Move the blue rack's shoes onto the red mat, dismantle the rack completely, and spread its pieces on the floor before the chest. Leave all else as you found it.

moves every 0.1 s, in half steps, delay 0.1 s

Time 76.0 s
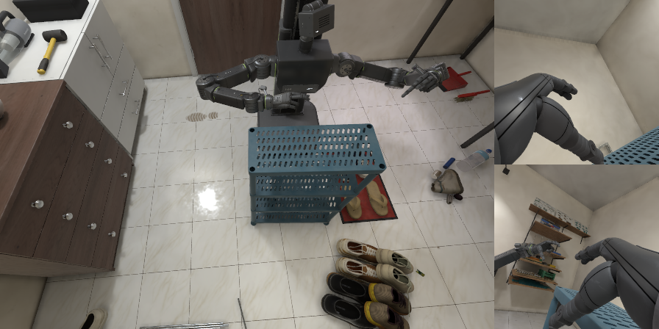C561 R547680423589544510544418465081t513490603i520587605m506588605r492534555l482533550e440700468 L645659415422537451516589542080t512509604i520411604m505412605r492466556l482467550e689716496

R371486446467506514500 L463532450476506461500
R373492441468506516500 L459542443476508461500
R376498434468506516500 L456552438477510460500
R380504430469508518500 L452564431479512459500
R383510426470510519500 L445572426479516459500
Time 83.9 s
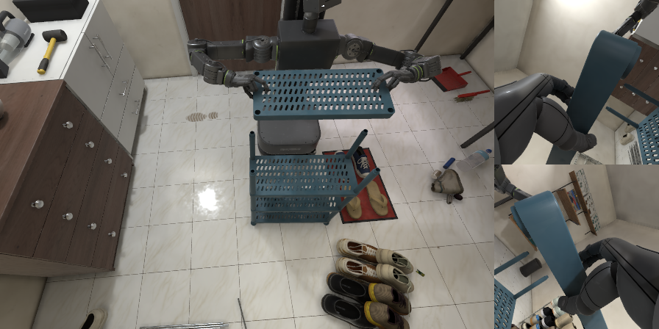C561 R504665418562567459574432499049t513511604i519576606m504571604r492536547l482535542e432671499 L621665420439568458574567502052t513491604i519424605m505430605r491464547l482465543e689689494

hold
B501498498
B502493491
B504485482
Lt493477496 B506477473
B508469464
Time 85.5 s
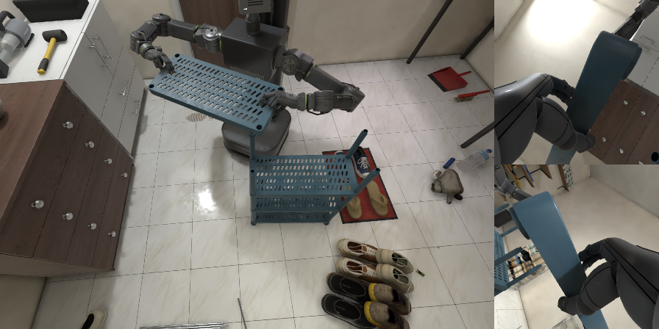C561 R400665455535568435565432464050t512511604i519576606m504571604r492536547l482535542e375671561 L503664401426567492565568466052t512491604i519424605m504430605r491464547l482465543e598689434

B514433422
B514435425
B513439428
B512443433
B512448439
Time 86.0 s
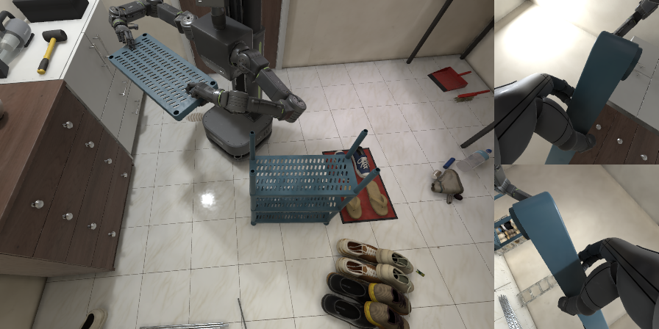C561 R351665500515568428551432447050t512511604i519576606m504571604r492536547l482535542e358671608 L434664418427567514553567449052t512491604i519424605m504430605r491464547l482465543e535689422

B511454445
B509460452
L506502503 B508466461
B507474470
B505482478
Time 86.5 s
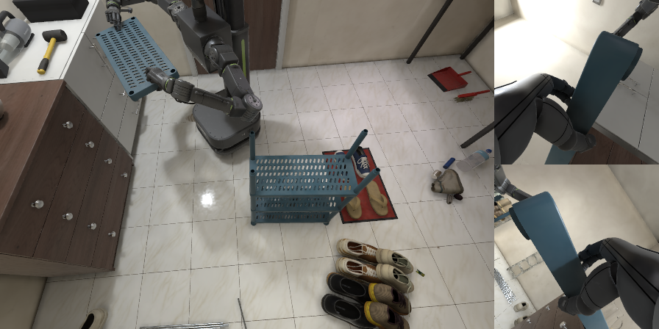C561 R327665538500567426540432438050t512511604i519576606m504571604r492536547l482535542e355671642 L391664441432567528542567439052t512491604i519424605m504429605r491464547l482465543e491689424

B503490487
B502498495
B504506495
B510514488
B516522480
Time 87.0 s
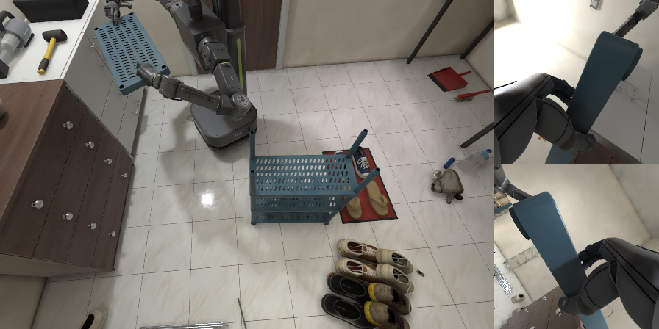C561 R322664546496567426537432436050t512511604i519576606m504571604r492536547l482535542e355671649 L382664446433567531538568437052t512491604i519424605m504429605r491464547l482465543e480689424

B522530474
B527537468
B531542462
B535546458
B538550455
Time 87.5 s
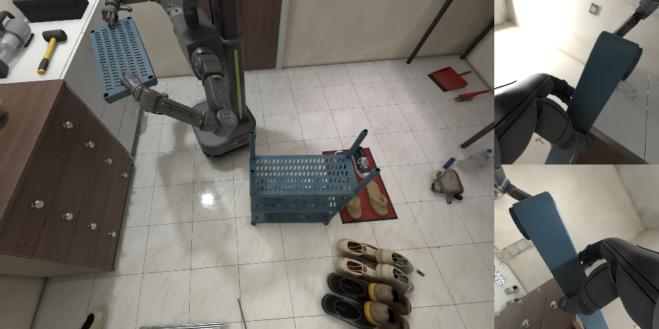C561 R320664538488567427530432433050t512511604i519576606m504571604r492536547l482535542e364671636 L369664432437567539531568433052t512491604i519424605m504429605r491464547l482465543e464689399

B540552452
B540553451
B540553452
B539552453
Lt495477496i500513500m502508500l500499500 B537549455
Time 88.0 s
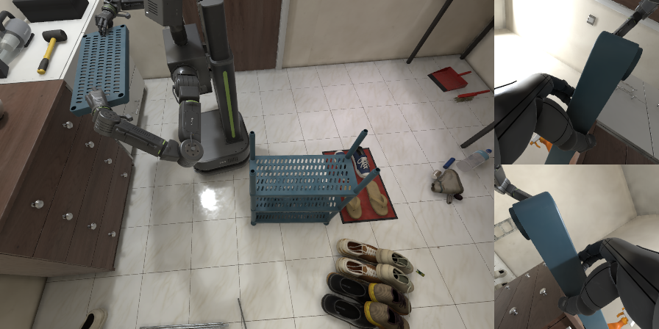C561 R314665524475568431517432428050t512511604i519576606m504571604r492536547l482535542e376671613 L343664411445567549519568429052t512491604i519424605m504429605r491464547l482465543e431689362

B534545459
B530540464
B525534469
B520527476
B515520483
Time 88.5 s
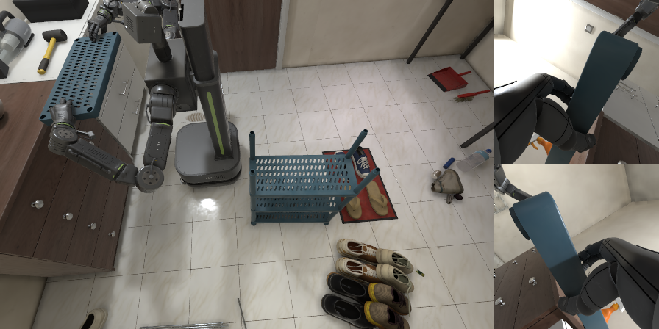C561 R308665514466568435507433427050t512511604i519576606m504571604r492536547l482535542e382671593 L321665398452567557509568427051t512491604i519424605m505429605r491464547l482464543e399689337

B509512489
hold
hold
hold
hold
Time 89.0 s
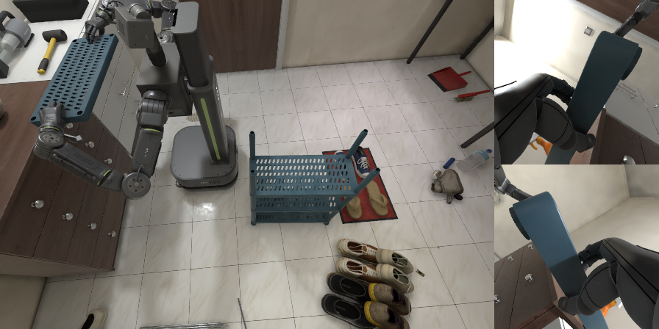C561 R306664512463567436503432426050t512511604i519576606m504571604r492536547l482535542e383671588 L313664395455567559505568427051t512491604i519424605m505429605r491464547l482464543e391689331

hold
hold
hold
R503498501500500500500 L503498501500500500500 B500501500
B500505500
B501511500
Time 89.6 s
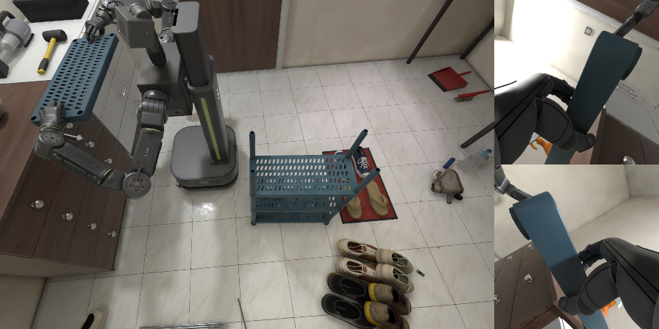C561 R306664512462567436503432427050t512511604i519576606m504571605r492536547l482535542e383671588 L313664395455567559505568427051t512490604i519424605m505429605r491464547l482464543e391690331

Rt495524495m502489499 Lt496480497m502510499 B501519500
B501526500
B501533500
B502539500
B502545500
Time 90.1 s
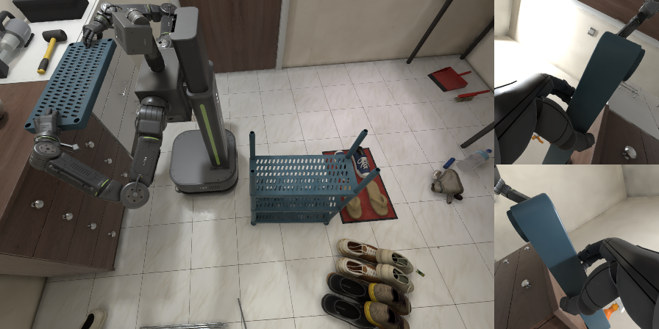C561 R306664500462566435502430428049t510512604i520576606m505571605r492536547l482535542e384671576 L313664384455566560506570428050t511489604i520424606m506428605r491464547l482464543e391691320

Rt496524494i500487500m502488498 Lt498480497i499513500m501510499 B503551500
B503556500
B503560500
B503563500
Rt497523495i499487500 L504500500 B503566500
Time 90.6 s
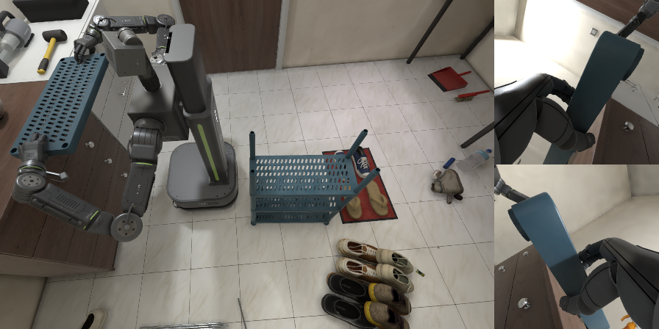C561 R306664475462566435502430428049t511513604i520576606m505571605r492536547l482535542e384671547 L313664358455566560506569428050t512490604i519424606m506429605r491464547l482464543e391691291

R503500496 B503569500
B503570500
B504571499
B504571499
B503570500
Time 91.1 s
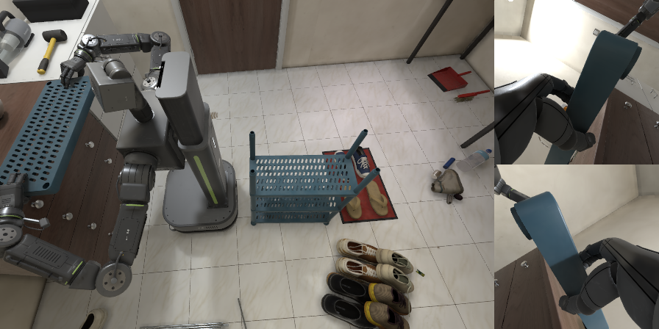C561 R307664433462566435502431428048t512513604i519576606m505571605r492536547l482535542e385671509 L314664316455566560506569428050t512490604i519424606m506429605r491464547l482464543e391691253

B503568500
B503565500
B503562500
B503559500
B502555500
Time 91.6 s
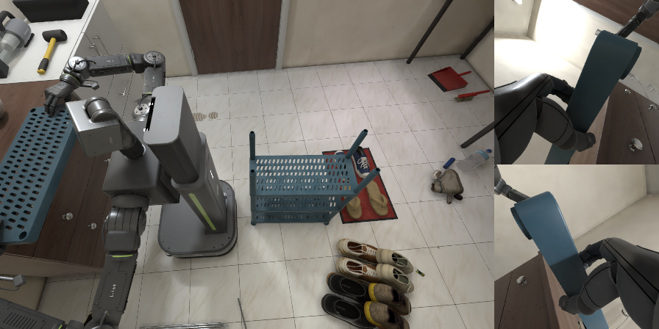C561 R308664396462566435502431428048t512513604i519576606m505571605r492536547l482535542e385671472 L315664279455566560506569428050t512490604i519424606m506429605r491464547l482464543e392691216

B502549500
B502543500
B502538500
B502532500
B501525500
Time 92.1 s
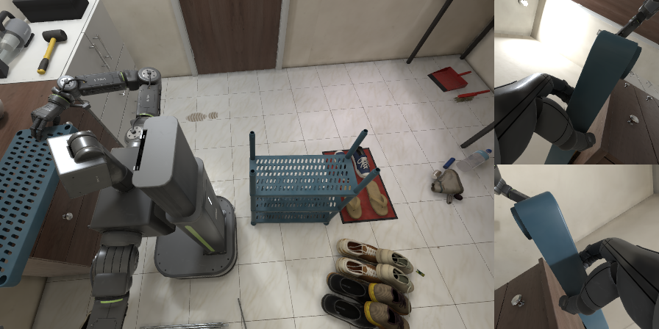C561 R308664372462566435502431428048t512513604i519576606m505571605r492536547l482535542e386671446 L315664255455566560506569428050t512490604i519424606m506429605r491464547l482464543e392691189

B501517500
B501510500
B499505500
Lt498480497 B492511501
B484522503
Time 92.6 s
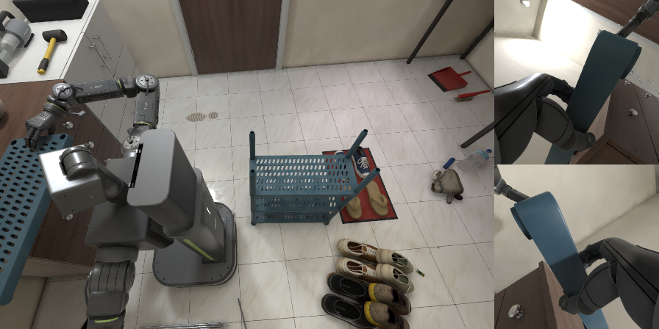C561 R308665361462566435502431428048t512513604i519576606m505571605r492536547l482535542e386671437 L315664244455566560506569428050t512490604i519424606m506429605r491464547l482464543e392691181

B478532505
B477534505
B482527504
B491513502
hold
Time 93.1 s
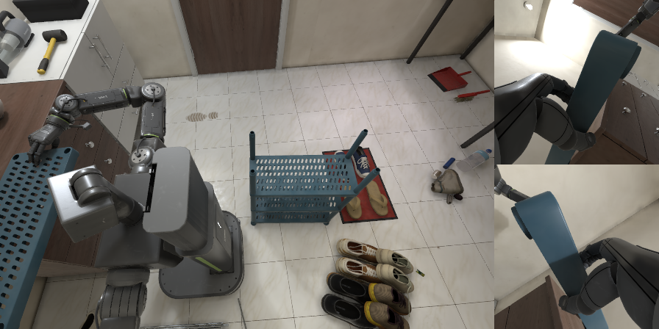C561 R319664344463566435504431428048t512513604i519576606m505571605r492536547l482535542e395671423 L328664228454566560506570429050t513490604i519424606m506429605r491464547l482464543e406691166

hold
hold
Rt497523495m501488498
hold
hold
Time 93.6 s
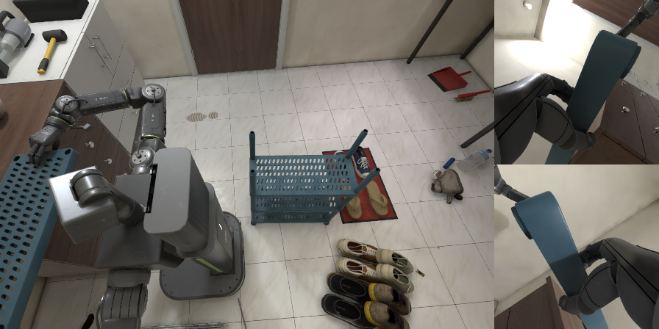C561 R319665345463566435503431428048t512513604i519576606m505571605r492536547l482535542e395671422 L328664228454566559507569428050t513490604i519424606m506429605r491464547l482464543e406690166

hold
hold
R503504498 L504504503
R503510498e495512498 L504512503e499502498
R503520498e495522498 L504520503e499512498
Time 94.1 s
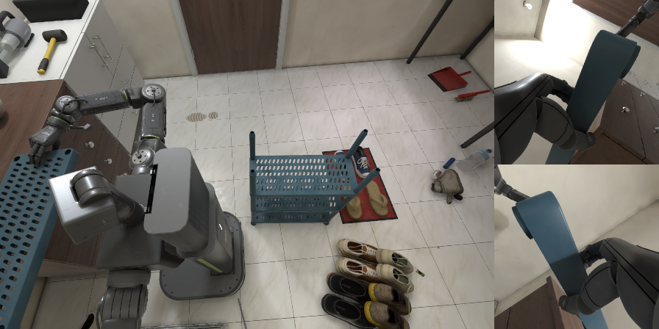C561 R319665345463566435503431428048t512513604i519576606m505571605r492536547l482535542e395671422 L328665228454566559507569428050t513490604i519424606m506429605r491464547l482464543e406691166

R503528498e493532499 L503528501e499520498
R503536498e493538499 L503536501e499526498
R503542498e495544498 L504544503e501534497
R503550498e495548498 L504550503e501542497
R502558499e496552500 L504558503e500550500
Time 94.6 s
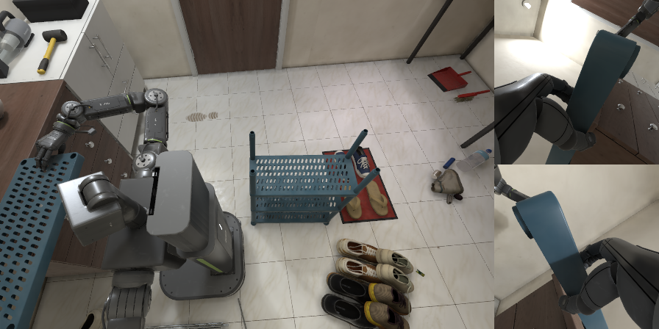C561 R319672345463566435503431428048t512513604i519576606m505571605r492536547l482535542e395678422 L328672228454566559507569428050t513490604i519424606m506429605r491464547l482464543e406697166

R502562499e497554499 L504562503e500554500
R503560498e496554500 L504560503e502552499
R503556498e496554500 L504554500e501546497
R503554498e495554498 L504554500e501544497
R503554498e493556499 L503554501e501544497
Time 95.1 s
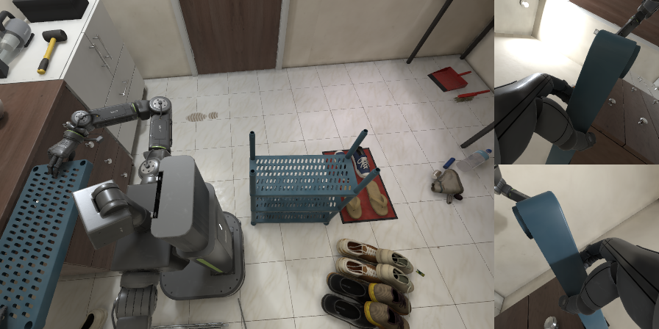C561 R319685345463566435503431428048t512513604i519576606m505571605r492536547l482535542e396689422 L328685228454566559507569428050t513489604i519424606m506429606r491464547l482464543e406710166

R503556498e495556498 L503558501e499548498
R503556498e495556498 L503556501e499548498
R503552498e493556499 L503552501e499544498
R503552498e493556499 L504552503e499544498
R503550498e493554499 L504552503e501542497
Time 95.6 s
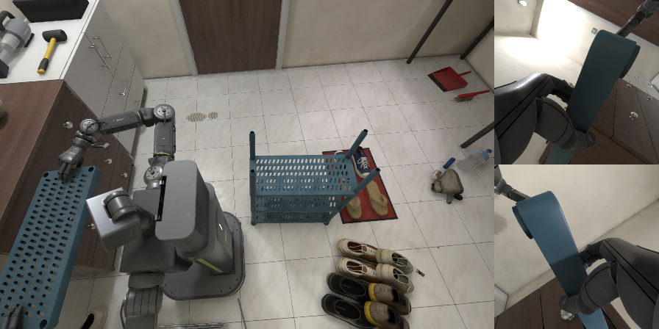C561 R319696345463566435503431428048t512513604i519576606m505571605r492536547l482535542e396700422 L328695228454566559507569428050t513489604i519424606m506429606r491464547l482464543e406722166

R503550498e493552499 L504550503e501542497
R503552498e495552498 L503552501e501542497
R502552499e495552498 L503552501e499542498
R502552499e495552498 L503552501e499542498
R502550499e493552499 L503550501e499542498
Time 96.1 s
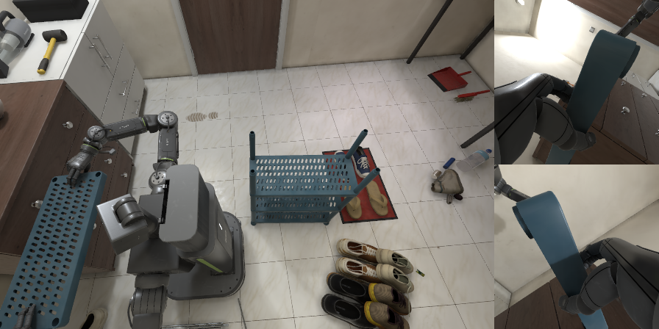C561 R319708345463566435503431428048t512513604i519576606m505571605r492536547l482535542e396712422 L328708228454566559507569428050t513489604i519424606m506429606r491464547l482464543e406733166

R503550498e495552498 L503550501e499542498
R503550498e495552498 L503550501e499540498
R503550498e495550498 L503550501e501540497
R503550498e495550498 L503550501e501540497
R502550499e495550498 L503550501e499540498
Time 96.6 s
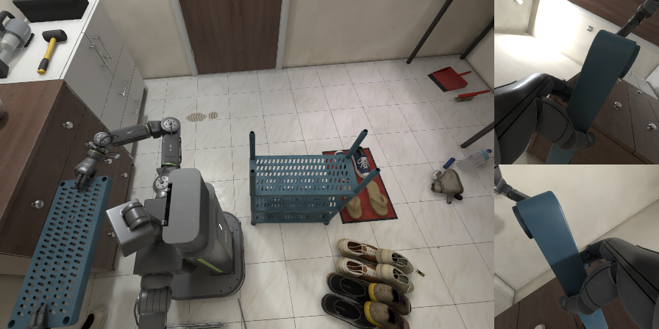C561 R319719345463566435503431428048t512513604i519576606m505571605r492536547l482535542e396723422 L328719228454566559507569428050t513489604i519424606m506429606r491464547l482464543e406744166

R502548499e493550499 L503548501e499540498
R502546499e493550499 L503548501e499540498
R503546498e495550498 L503548501e499538498
R503548498e495548498 L503548501t496480497i501512500m500510499e499538498
R503546498e496548500 L503546501e499536498
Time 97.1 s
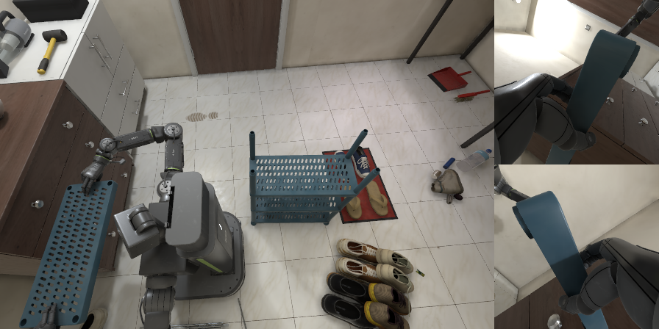C561 R319729345463566435503431428048t512513604i519576606m505571605r492536547l482535542e396733422 L328729228454566559507569428050t513489604i519424606m506429606r491464547l482464543e406754166

R502546499e495546498 L503546501e499536498
R502544499e495546498 L503544501e499536498
R502544499e495544498 L501544502e498534497
R502546499e495546498 L501546502e499536498
R502548499e496546500 L503548501e501536497
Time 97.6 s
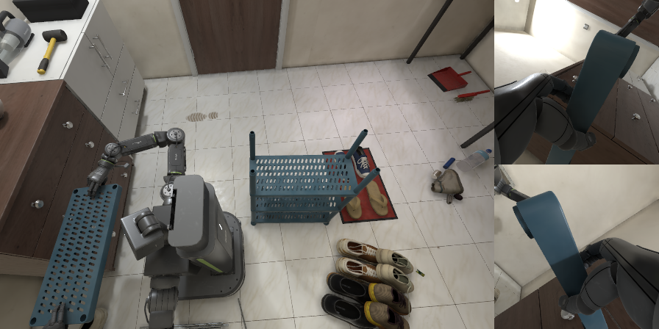C561 R319738345463566435503431428048t512513604i519576606m505571605r492536547l482535542e396743422 L328738228454566559507569428050t513489604i520424606m505429606r491464547l482464543e406764166

R503548498e496546500 L503548501e501538497
R503546498i501487500e495548498 L503546501e501536497
R503546498e495548498 L503546501e498538497
R502546499e493550499 L503548501e499538498
R502548499e493550499 L503548501e499540498
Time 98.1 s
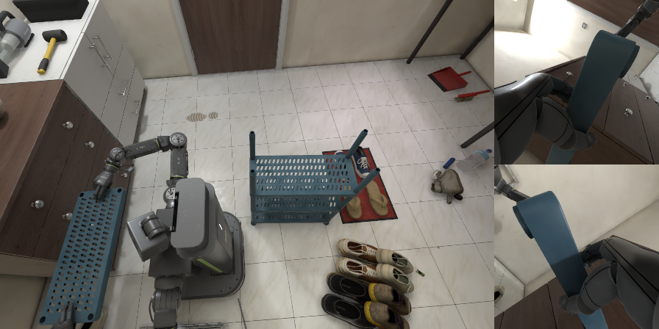C561 R319749345463566435503431428048t512513604i519576606m505571605r492536547l482535542e396753422 L328749228454566559507569428050t513489604i520424606m505429606r491464547l482464543e406774166

R502548499e495550498 L503548501e501538497
R502548499e495550498 L503546501e501538497
R502542499e493550499 L503542501e500534496
R502536499e490550499 L501536502e497528495
R503528498e493540499 L501530502e500520496
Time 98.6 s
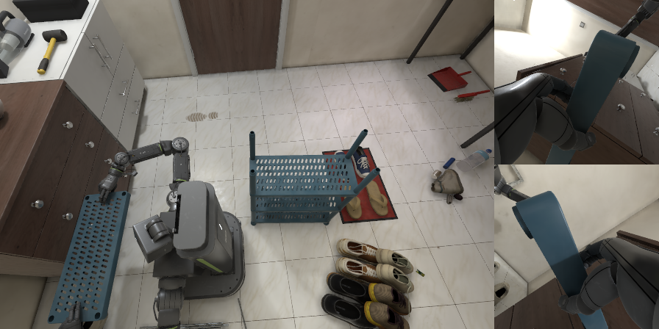C561 R319759345463566435503431428048t513513604i519576606m505571605r492536547l482535542e396764422 L328759228454566559507569428050t513489604i520424606m505429606r491464547l482464543e406784166

R502520499e493526499 L503520501e500512496
R502512499e495512498 L504512503
hold
hold
hold
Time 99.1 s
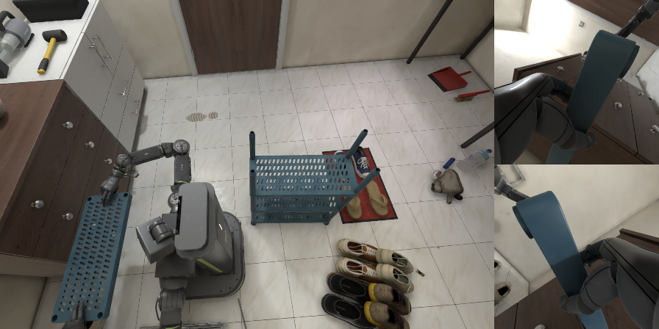C561 R319763345463566435503431428048t513513604i519576606m505571605r492536547l482535542e395769422 L328762228454566559507569428050t513489604i520424606m505429606r491464547l482464543e406789166

R503508498 L503508501
R504544500 L504546503
R504588503505498502500 L505588504
R504620503 L505622504e527580524
R506632503507496501500 L507634505493502499500e536578528
R506636503 L507636505e538574531
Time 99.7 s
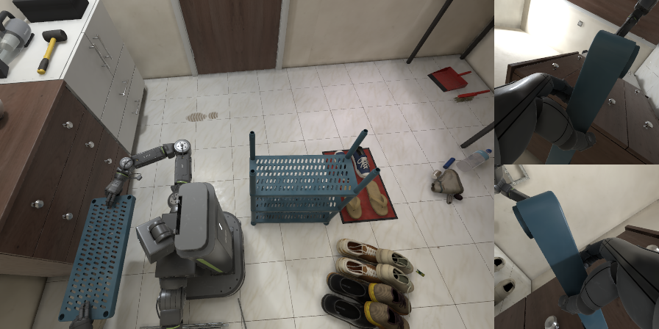C561 R319774345463566435504431428048t513513604i519576606m505571605r492536547l482535542e398770422 L328774229454566560507570429050t513489604i520424606m505429606r491464547l482464543e408799169

R507638505 L507636505e539566533
R506638506507498501500 L507638505e539560533
R506638506 L507638505490502499500
R506636506510498501500 L507636505
R506636506 L507636505
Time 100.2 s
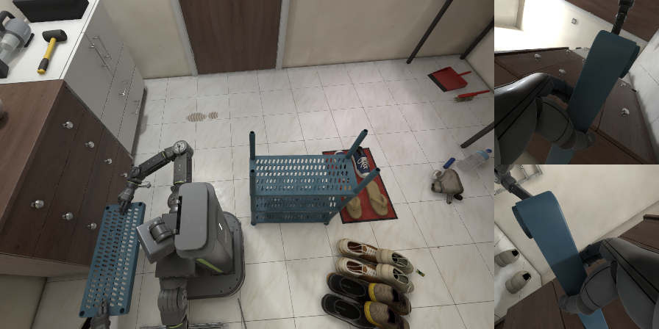C561 R320800346463566435504431428048t513513604i519576606m505571605r492536547l482535542e397772422 L329800229454566559506569428050t513489604i520424606m505429606r491464547l482464543e417815177

R506636506 L506636503e527540535
R506636506 L506636503e523534533
R506634506507498501500 L506636503
R506634506 L506634503490500499500
R506634506510496501500 L506634503
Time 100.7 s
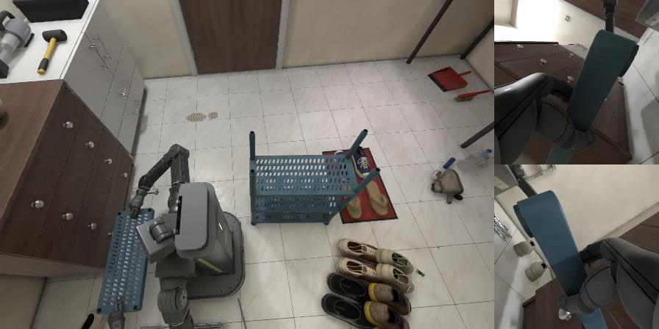C561 R321832348463567435505432427048t513513604i519577605m505572605r492536547l482535542e388779421 L330832230454566559506569427050t514489604i520423605m505428606r491464547l482464543e422825186

R506636506 L506634503
R506636506 L506634503t494481497m500512498e493530532
R506634506e454566466 L506634503490502499500e485526531
R503628505t493523495i501485500 L505630502e478524531
R503620505510498501500 L504620500e473518522
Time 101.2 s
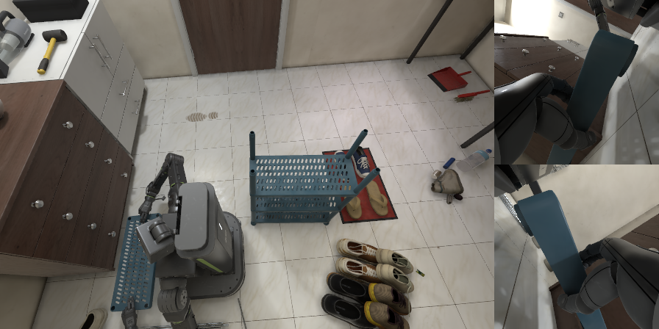C561 R322862349464567435506433426049t514513604i519577605m505572605r492536547l482535542e378793415 L331862231454567558506568427050t514489604i520423605m505428606r491464547l482464543e422834195

R502596503 L503596501e474508507
R501570502 L502570499e479502500
R501540502 L501540497
L501518497
hold
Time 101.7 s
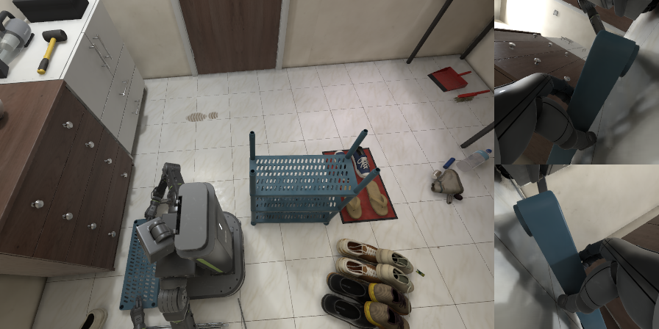C561 R322880349464568436506433426049t514513604i519577605m505572605r492536547l482535542e372805407 L332880231454568558506567426051t514489605i519423605m505428606r491464547l482464543e416837199

Lt493481497m501512498
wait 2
Rt495512498i501492500m500493499 Lt496490499i501507500m500506499
Rt501500500i500499500m500499500 Lt500499500i499500500m499500500
Rt500499500i500501500m500501500 Lt500501500i500499500m500499500
Rt500498500i500501500m500502500 Lt500502500i500499500m500498500
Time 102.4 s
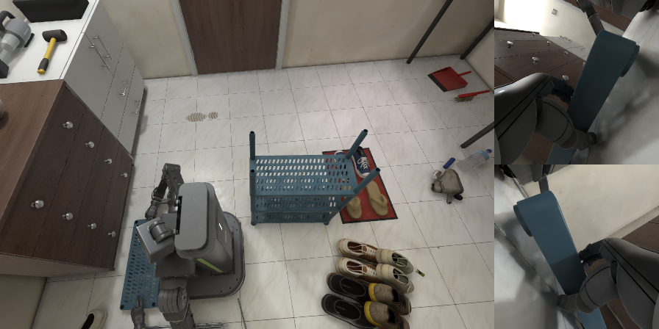C561 R322882349464569437506434425051t515512605i519579605m505573605r492536547l482535542e372806407 L332882231454568557506566425053t514490605i519421605m505427606r491464547l482464543e416837199

Rt498498500i500502500m500503500 L500500500t499502500i501499500m500497500
Rt498498500i500502500m500504500 L500500500t499502500i500498500m500497500
Rt498488500i500507500m500507500r500499503l500499503 Lt499510500i500496501m500495500r500500501l500502502
Rt498487499i501505500m500505500l500499502 L500500500498500501500t498512499i501495500r500502505l500501502
Rt497488499i501502500m500503500r500498506l501498505 Lt498514499i501498500r500501504l501502505
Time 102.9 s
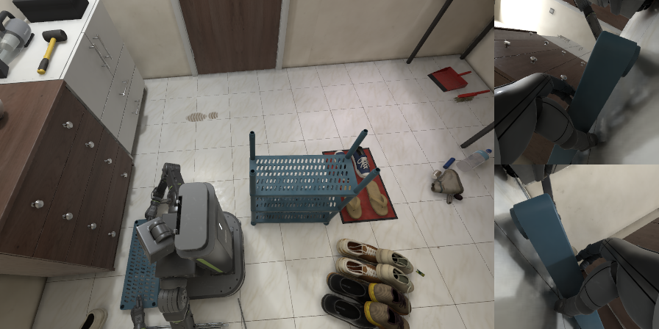C561 R322882349464570438507436424064t514506605i519585605m505579605r492536548l482535544e372805407 L332882231455570556506565424060t514492605i519416606m505423606r491464548l482465544e416836199

R500502500t497488498i501497500r500500504l500499502 Lt497515498i500502499l500501502
R498502505502500499500t497488498i500496500r500500503l501498503 L500502496497500499500t497516498i500503500r501502503l501502503
R498502513504500500500t498488498i500496500r500500502l500499502 L500502488495500498500t497517497i500504500r501502503l501501502
R497500520510500501500t498487498i500497500 L501500481491500500500t498517497l501501502
R499500523512500500500i500498500r500500502 L502500476488500500500t500517496
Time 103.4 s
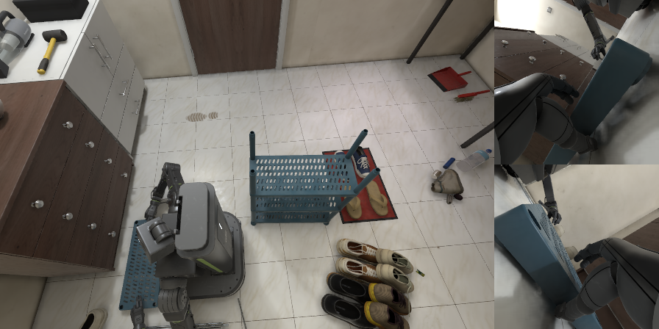C561 R322881350464571439507437423067t511501605i520581605m505580605r492535553l482532548e372804408 L332881230455571554506563423064t511496605i520419605m505421606r492467554l482468548e417836198

R498496524512500500500t501488498l500500501 L502496476488500500500t501517496r500499501l500500501
R499490523512500500500r500500501 L502490478490500499500t503515497
R501472518t503492498r500499501 L502470483491498500500
R499446510504500500500t503497499l501501501 L501444490492494502500t504507498l500499501
R499430503500496491500t501506501 L496430509493486504500t502495501
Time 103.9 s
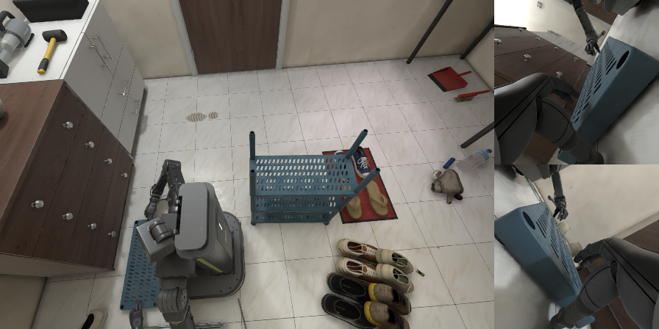C561 R321879355464575445507443418077t512490603i520580605m505580605r492534555l482532549e374800410 L332879225455575548507556418080t512513602i520420605m505421606r492466555l482468549e418833194

R499432498495490480500t500509502 L489436529491472505500t500489502
R501440493493486472500 L479446553496464505500t499489502e546494504
R504442486492484465500 L468452573504458500500e529502511
R506442478495486462500t500502500 L460454584515458494500t500497501r500500501
R507440471495488462500 L458454588525460491500
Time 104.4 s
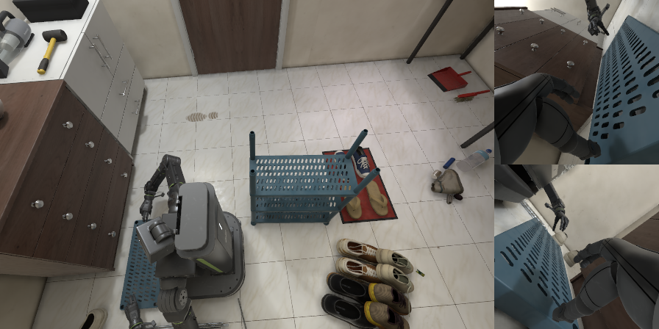C561 R322865354481578440503440420069t512498605i520580605m505580605r492534556l483533550e375792414 L328867234445576534525554419069t512502604i520420605m505421606r492466555l482467550e427831193

R509440463496490461500 L459456583530466488500
R511438455498492460500 L461456577536470487500
R514436447498494460500 L464458566540474485500
R516434438498498460500 L467458560541476484500
R515434429498500460500 L469460552541480484500
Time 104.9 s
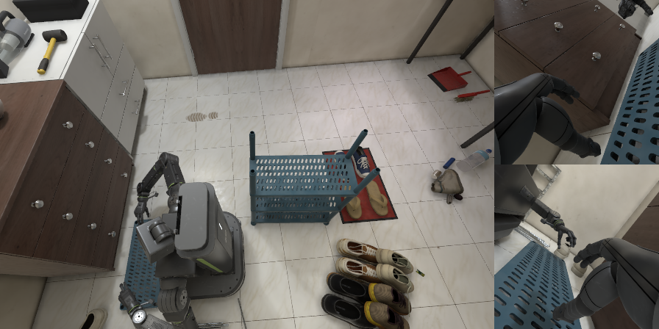C561 R325854346506579439492439421068t512499604i520580605m505580605r492534556l483533550e373787414 L320859249444574537546565439068t513501605i520420605m505421606r492466556l482467550e424834196

R513434421498502460500 L473458545541482484500
R510434416498504460500e477482492 L475456537541484484500
R510434412496506461500e470484487 L480456530543486483500
R510436407496508461500 L483454523543486483500
R509438406495510462500 L485454515543488483500
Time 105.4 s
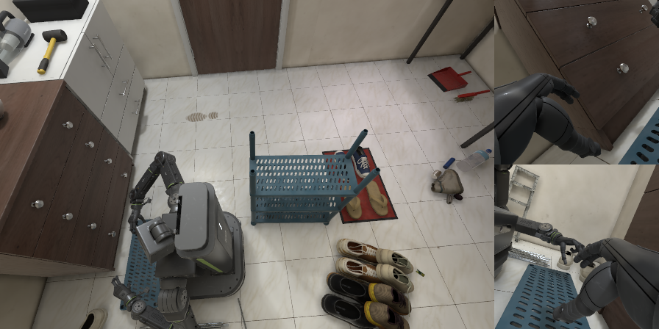C561 R328838327530572437471444422068t512499604i520580605m505580605r492534556l483533550e369783413 L314849259448567553563572470068t513501605i520420605m505421606r492466556l482467550e419838201

R507442402495512462500 L489452509545488482500
R506442400493512463500 L490450503544490480500e498512522
R505444399491514464500 L494450497544492480500e498506513
R502446398492516465500 L497448490544494480500e499502507
R501448399492516465500 L499444482544494480500e501498497
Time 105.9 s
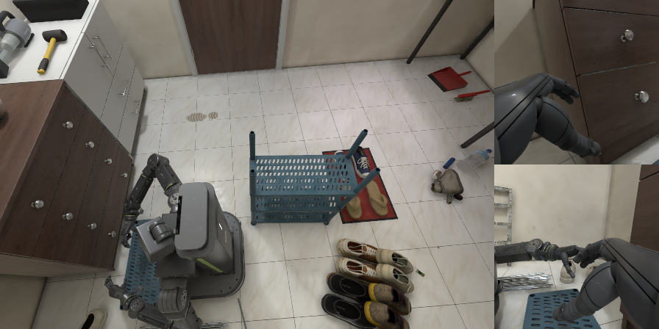C561 R330826306543559432450452428068t512499604i520580605m505580605r492534556l483533550e361782408 L312838261453555569574567498068t513501605i520420605m505421606r492466556l482467550e419841207

R499450400491516464500 L501442477543494478500e502498495
R499452400489518465500 L504440470543496478500e503498498
R497454401489518465500 L507436464543498478500
R497456401488518466500 L512432456542500477500
R495456402488520466500 L515430448541502475500
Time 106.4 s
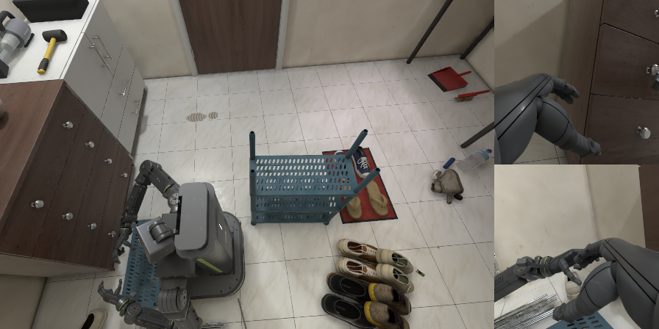C561 R330815284548543423431464437068t512499604i520580605m505580605r492534556l483533550e351784399 L313825256458538583584551520068t513501605i520420605m505421606r492466556l482467550e420841207

R495458404488520466500 L517426440541504475500
R494460407488520466500 L519422432540504473500
R495460409488520466500 L523418423538506474500
R495462409486522467500 L528412415535510473500
R494462412487522468500 L531408409534514474500
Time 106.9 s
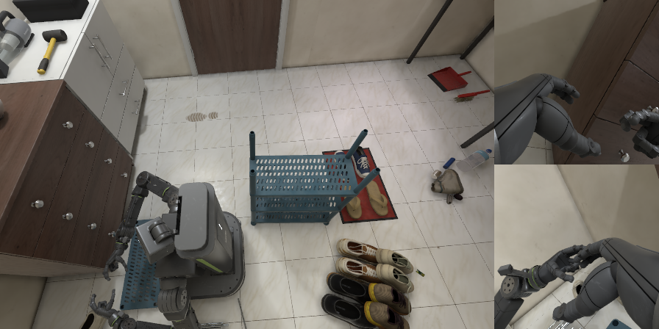C561 R329806263546524414416479450068t512499604i520580605m505580605r492534556l483533550e344796387 L317808242466520592592526528068t513501605i520420605m505421606r492466556l482467550e421837201

R493464414487522468500 L532406406532516475500
R492464417486522467500 L532408402528518477500
R492466417486524467500e518590393 L531408400525520479500
R492474433487520473500 L527422418519518485500
R496484461 L518450451
